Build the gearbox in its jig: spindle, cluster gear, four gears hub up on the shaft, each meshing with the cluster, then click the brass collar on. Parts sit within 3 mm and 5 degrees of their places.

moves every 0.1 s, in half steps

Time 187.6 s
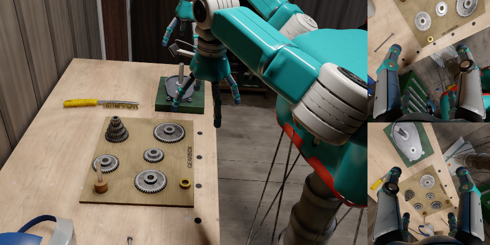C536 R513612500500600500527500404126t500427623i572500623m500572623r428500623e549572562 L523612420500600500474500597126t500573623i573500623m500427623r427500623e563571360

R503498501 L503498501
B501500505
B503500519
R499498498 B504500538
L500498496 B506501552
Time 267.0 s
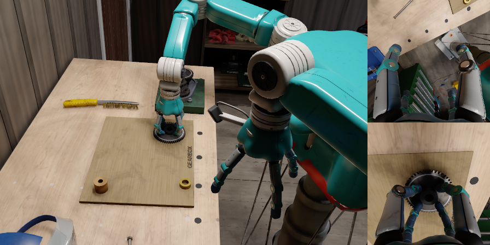C536 R501680483500600500568500426041t500473623i528500623m500527623r473500623e520596546 L541612362500600500472500596126t500573623i573500623m500427623r427500623e591577312

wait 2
R501500502t500505500i495500500m500496500r504500500
R500502500
Rm500496500
Rt500505500i495500500m500496500r504500500
Rt500499500i500500501m500496500r504500500
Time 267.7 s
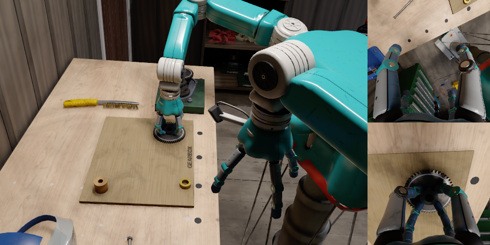C536 R501680483500600500568500426033t500477623i524500623m500524623r477500623e520596546 L541612362500600500472500596126t500573623i573500623m500427623r427500623e591577312

R503502501t500499500i501500500m500501500r504500500
Rt500511495i484500493m500485494r514500494
Rt500522489i471500484m500472484r527500484
R503498501t500527484i463500475m500464475r535500475
R502490504m500466477r533500477
R503468512t500524486i466500478e511476510
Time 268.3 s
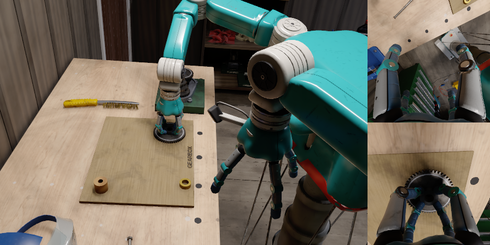C536 R501680483500600500568500426029t500479622i522500622m500521622r480500622e520596546 L541612362500600500472500596126t500573623i573500623m500427623r427500623e591577312

R504444522m500467478r532500479
R507426543i467500478r531500479
R509420562
R512418572t500523487i467500479m500468479
R513420574500498500500
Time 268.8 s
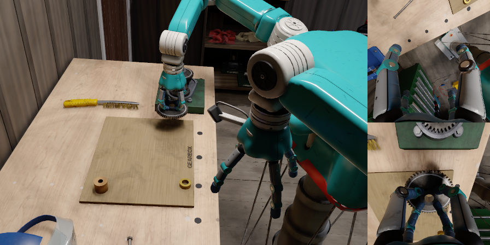C536 R503662496500600500568500426029t500479622i522500622m500521622r480500622e533587559 L541612362500600500472500596126t500573623i573500623m500427623r427500623e591577312

R512422576
R511424579500498500500
R513438584
R514454591500498500500
R515472597
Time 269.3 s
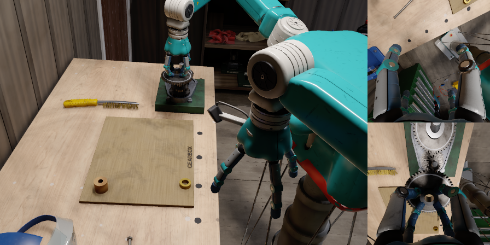C536 R506646519500600500569500428029t500479622i522500622m500521622r480500622e554584573 L541612362500600500472500596126t500573623i573500623m500427623r427500623e591577312

R515486601
R515494601500498500500r530500480
R514498595
R511504575
R509508551502500499500
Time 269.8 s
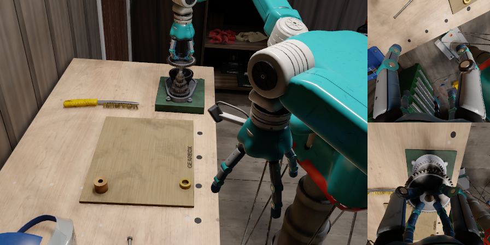C536 R509645545500600499570500428029t500479622i522500622m500521622r480500622e572586580 L541612362500600500472500596126t500573623i573500623m500427623r427500623e591577312

R505506524
R501504506
R500500500
R502498499
hold
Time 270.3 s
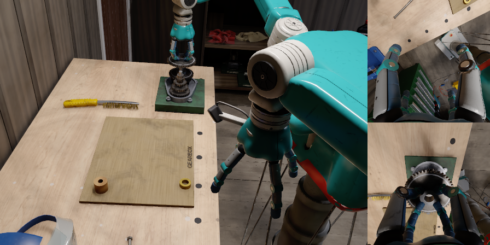C536 R509648548500600500570500429029t500479622i522500622m500521622r480500622e574586581 L541612362500600500472500596126t500573623i573500623m500427623r427500623e591577312

hold
hold
R502498499500502500500
R502504499500504500500
R502506499
R502506499
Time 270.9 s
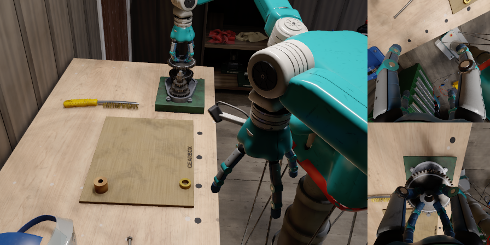C536 R509650548500600500569500427029t500479622i522500622m500521622r480500622e573586580 L541612362500600500472500596126t500573623i573500623m500427623r427500623e591577312

R502506499
R502504499
R502500499
hold
Ri468501479m499468479r530501480
Ri468501479m499468479r530501480
R500496500i468501479m499468479r530501480
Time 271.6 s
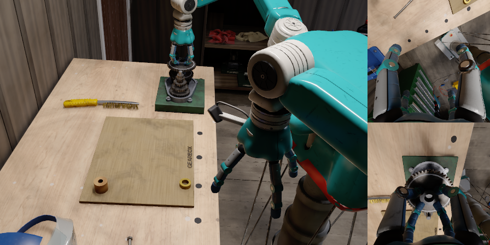C536 R509652548500600500569500427029t500479622i522500622m500521622r480500622e573586580 L541612362500600500472500596126t500573623i573500623m500427623r427500623e591577312

R502506499i468501479m499468479r530501480
R502518499i467501479m499468479r530501480
R502520499i467501479m499468479r530501480
R502514499i467501479m499468479r530501480
R502504499i467501479m499468479r530501480
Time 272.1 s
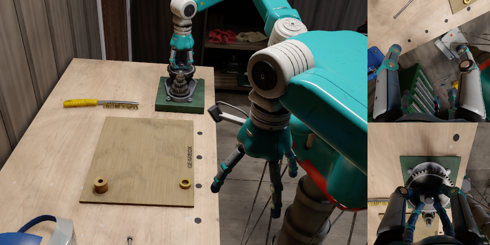C536 R509657548500600500569500427029t500479622i522500622m500521622r480500622e572586580 L541612362500600500472500596126t500573623i573500623m500427623r427500623e591577312

Ri467501479m499468479r530501481
Ri467501479m499468479r530501481
Ri467501479m499468479r530502481
R502500499t500518491i474501486m499475486r524501487
R502498499t500506497i490500496m500491496r509500496
Rt500499500i501500500m500501500r499500500
R500496500t500498500i502500500m500502500r498500500
R500492500t500497500i503500500m500503500r497500500
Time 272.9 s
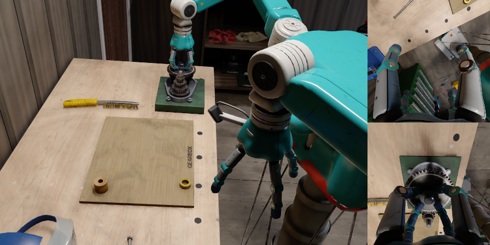C536 R509656548500600500569500427034t500477623i525500623m500524623r477500622e572586580 L541612362500600500472500596126t500573623i573500623m500427623r427500623e591577312

R502468499
R503444496m500502500r498500500
R502432481t500498500i501500500m500502500r497500500
R501434460i502500500
R503456430t500498501m500502501r497500501
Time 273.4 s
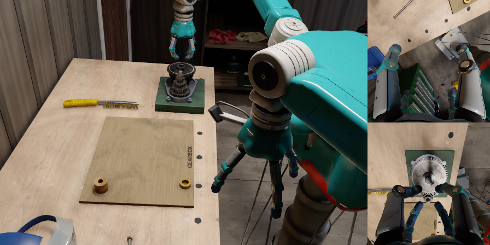C536 R509642541500600500569500427039t500474623i527500623m500526622r474500622e572585580 L541612362500600500472500596126t500573623i573500623m500427623r427500623e591577312

R504480405
R504494396
R505500394e429490471
R505508394498498501500e425486462
R505514394e421486453
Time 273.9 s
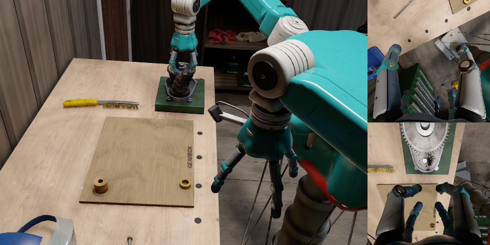C536 R510642512500600500569500428042t500473623i527500623m500528623r473500623e554583573 L541612362500600500472500596126t500573623i573500623m500427623r427500623e591577312

R506518395500498500500e420488447
R505520398500498500500
R504522396
R504522396498498501500
R504522396
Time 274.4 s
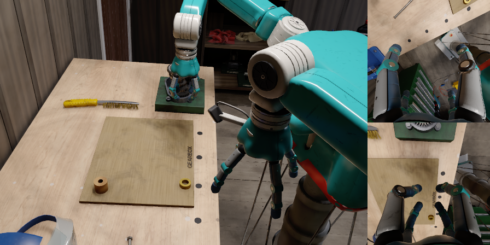C536 R512649483500600500571500429042t500473623i527500623m500528623r473500623e531581554 L541612362500600500472500596126t500573623i573500623m500427623r427500623e591577312

R504522396500498500500
R505520398500498500500e442502401
R507522397498498501500e451504401
R506526400498498501500e459512398
R506530400498498501500
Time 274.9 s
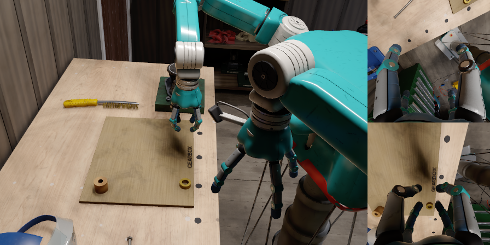C536 R513656455500600500572500430042t500473623i527500623m500528623r473500623e516583527 L541612362500600500472500596126t500573623i573500623m500427623r427500623e591577312

R504536401
R503540403498498501500
R505544407
R507544415500498500500
R504542438
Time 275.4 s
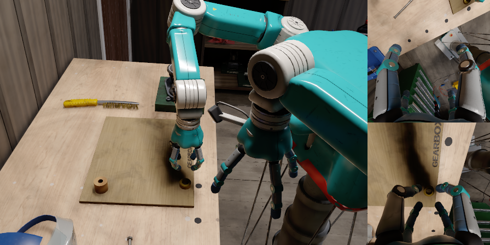C536 R514668429501600500573500432042t500473623i527500623m500528623r473500623e511592500 L541612362500600500472500596126t500573623i573500623m500427623r427500623e591577312

R504536465
R502524486
R501512497
R500506500
hold
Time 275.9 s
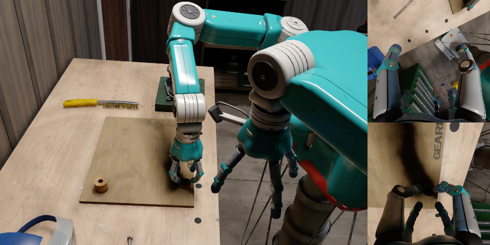C536 R514674426500600500573500431042t500473623i527500623m500528623r473500623e511596494 L541612362500600500472500596126t500573623i573500623m500427623r427500623e591577312

R503500501
hold
hold
hold
R502510499i499500501m500499500r501500500
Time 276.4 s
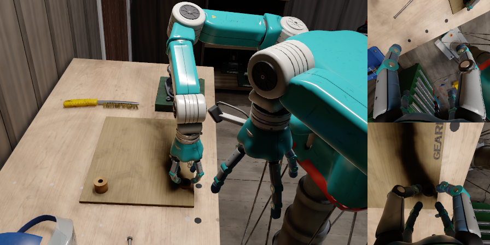C536 R514674426500600500573500431042t500473623i527500623m500528623r473500623e511597494 L541612362500600500472500596126t500573623i573500623m500427623r427500623e591577312

R504526498
R504530498i499500500
R502522499
R501514502
R503508501
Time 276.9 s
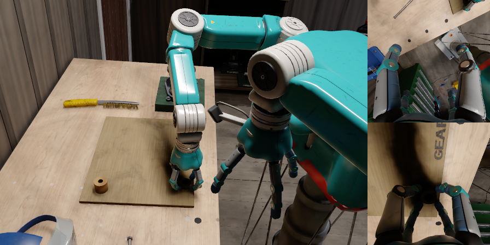C536 R514681426500600500573500431041t500473623i526500623m500527623r474500623e510601493 L541612362500600500472500596126t500573623i573500623m500427623r427500623e591577312

hold
hold
hold
R501500502t500506500i496500500m500494500r505500500
R501502502
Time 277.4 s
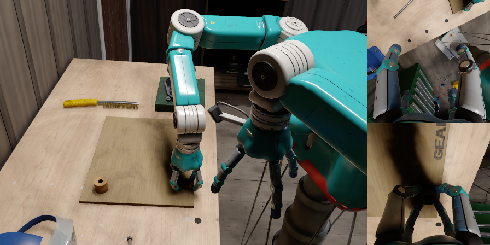C536 R514682426500600500573500431037t500475624i525500623m500525623r475500623e510601493 L541612362500600500472500596126t500573623i573500623m500427623r427500623e591577312

R501502502t500506500i496500500r505500500
Rt500506500i496500500m500494500r505500500
Rt500506500i496500500m500494500r505500500
Rt500501500i496500501m500499500r501500500
Rt500507497i493500497m500491496r509500496
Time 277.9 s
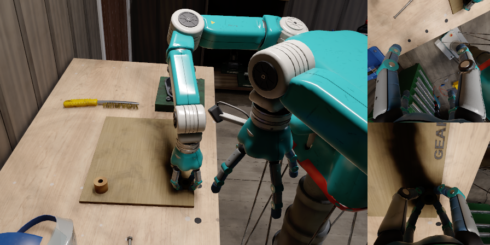C536 R514682426500600500573500431029t500479624i521500624m500522624r479500624e510601493 L541612362500600500472500596126t500573623i573500623m500427623r427500623e591577312

R501502502500498500500t500518490i477500487m500475486r524500486
R501498502t500528482i465500474m500463473r536500474
R502490504t500529480i463500471m500461470r538500470
R502472514i464500473
R502452532r537500471
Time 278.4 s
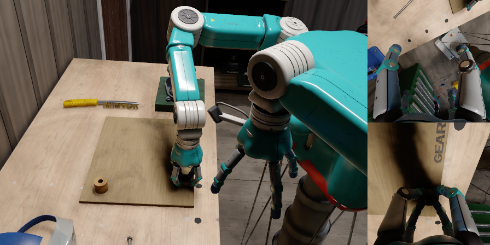C536 R514678428500600500573500432025t500482622i519500622m500520622r481500622e510600495 L541612362500600500472500596126t500573623i573500623m500427623r427500623e591577312

R499444560r537500472
R497444583500502500500
R498444594e511452594
R499446596500502500500
R499452596
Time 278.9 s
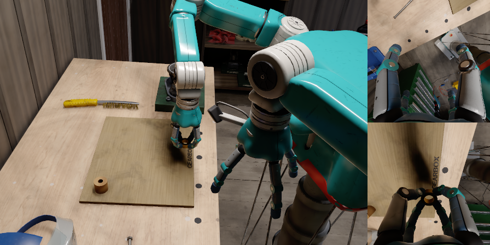C536 R513664451500600499572500431025t500482622i519500622m500520622r481500622e512588518 L541612362500600500472500596126t500573623i573500623m500427623r427500623e591577312

R498460598502502499500
R498466603
R498470603500502500500
R498472605
R498474605502502499500
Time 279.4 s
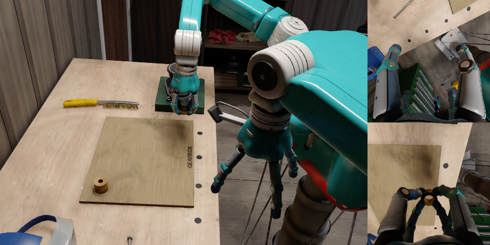C536 R512656480499600499571500430025t500482622i519500622m500520622r481500622e524583547 L541612362500600500472500596126t500573623i573500623m500427623r427500623e591577312

R498476605502504499500
R498474605
R498474603500502500500
R498474605500502500500
R497476605
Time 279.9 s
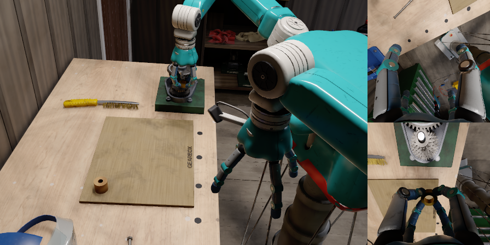C536 R511649509499600499570500428025t500482622i519500622m500520622r481500622e546584569 L541612362500600500472500596126t500573623i573500623m500427623r427500623e591577312

R496478604502502499500
R498484603502504499500
R497490605
R497494605500502500500
R498498598
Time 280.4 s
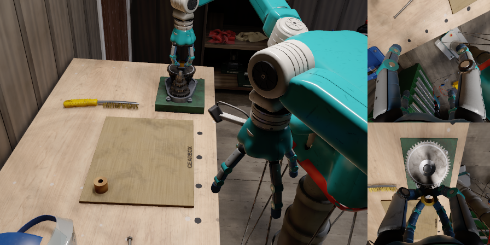C536 R509647538500600499568499427025t500482622i519500622m500520622r481500622e567585579 L541612362500600500472500596126t500573623i573500623m500427623r427500623e591577312

R499504578
R499508554e521512508
R499508527e511510506
R501506506
R501504502
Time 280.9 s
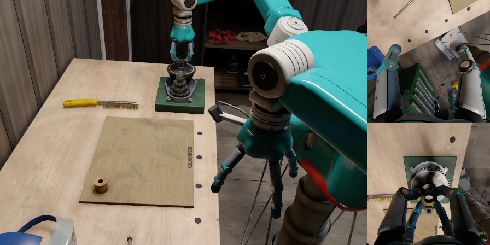C536 R509649548500600500568500427025t500482622i519500622m500520622r481500622e573587581 L541612362500600500472500596126t500573623i573500623m500427623r427500623e591577312

R500502500
hold
R502498499
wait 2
R502504499
R502508499
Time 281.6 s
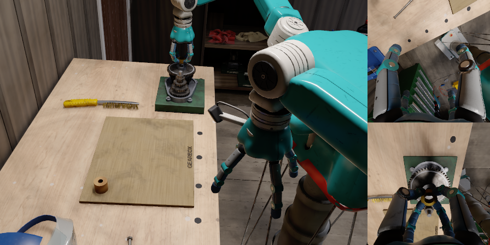C536 R509650548500600500568500427025t500482622i519500622m500520622r481500622e573587581 L541612362500600500472500596126t500573623i573500623m500427623r427500623e591577312

R503510501
R501510502
R500508500
R502504499
hold
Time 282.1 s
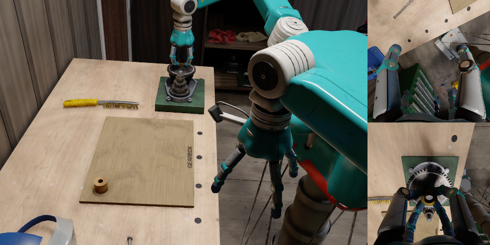C536 R509653548500600500568500427025t500482622i519500622m500520622r481500622e573587581 L541612362500600500472500596126t500573623i573500623m500427623r427500623e591577312

hold
R500498500
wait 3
R500500500
R500504500t500527482i464501472r537501472
R502508499
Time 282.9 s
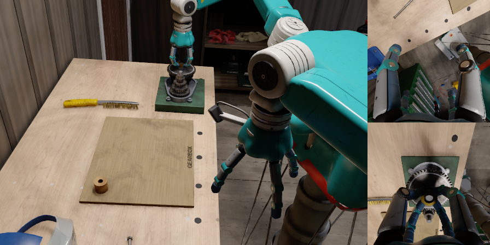C536 R509654548500600500568500427025t500482622i519500622m500520622r481500622e572587581 L541612362500600500472500596126t500573623i573500623m500427623r427500623e591577312

R502510499
R502514499
R500518500
R500522500
R500526500i464500474
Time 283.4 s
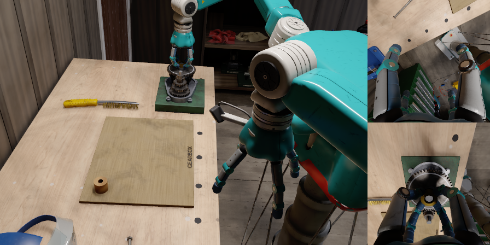C536 R509654548499600500568501427024t500482622i519500622m500519622r482500622e572587581 L542612361500600500472500596126t500573623i573500623m500427623r427500623e591577312

R496500502500500500500
R498500501
R498502501500500500500
hold
hold
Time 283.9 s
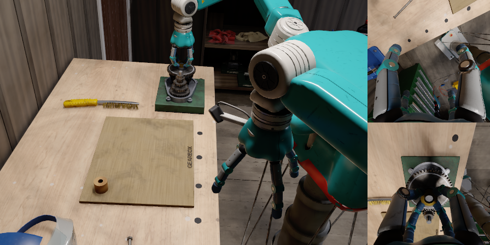C536 R509654548499600500568500427024t500482622i519500622m500520622r482500622e573587581 L541612362500600500472500596126t500573623i573500623m500427623r427500623e591577312

hold
R500496500
R500492500
hold
R500492500500500500500
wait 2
Rt500515492i479500489m500478488r521500488
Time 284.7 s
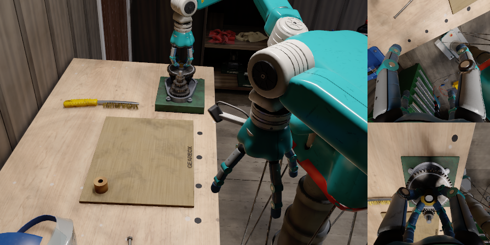C536 R509654548500600500568500427025t500482622i519500622m500520622r481500622e573587581 L541612362500600500472500596126t500573623i573500623m500427623r427500623e591577312

R500490500t500499500i499500500m500499500r501500500
Rt500498500i501500500m500501500r499500500
R500488500t500497500i502500500m500502500r498500500
R502470499t500497499i502500499m500502499r497500499
R504452498t500492500i507500499m500507499r492500500
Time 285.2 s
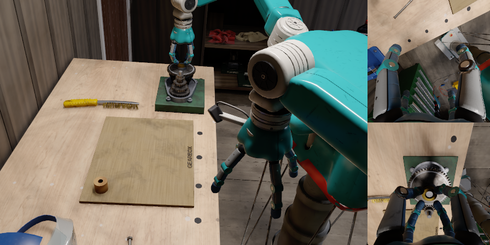C536 R509649548499600500568500427032t500478622i522500622m500523623r478500622e573587581 L541612362500600500472500596126t500573623i573500623m500427623r427500623e591577312

R506434495t500488500i512500500m500512500r487500500
R513420490r489500501
R524420480i507500501
R531428472m500503500
R527444474501500497500
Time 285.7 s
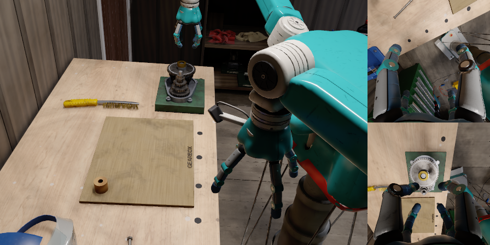C536 R514630543499600500568500426054t500467623i534500623m500534623r467500623e576586581 L541612362500600500472500596126t500573623i573500623m500427623r427500623e591577312

R519458480t500499501r499500500
R510478489
hold
hold
R501498502
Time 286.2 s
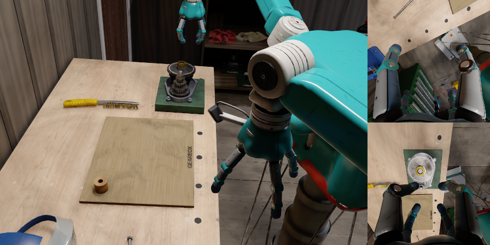C536 R516626541500600500568500427055t500466623i534500623m500534623r466500623e575586581 L541612362500600500472500596126t500573623i573500623m500427623r427500623e591577312

hold
hold
hold
hold
hold
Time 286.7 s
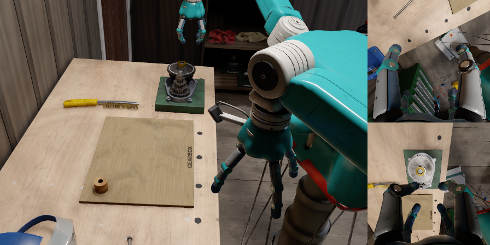C536 R516626541500600500568500427055t500466623i534500623m500534623r466500623e575586581 L541612362500600500472500596126t500573623i573500623m500427623r427500623e591577312

done
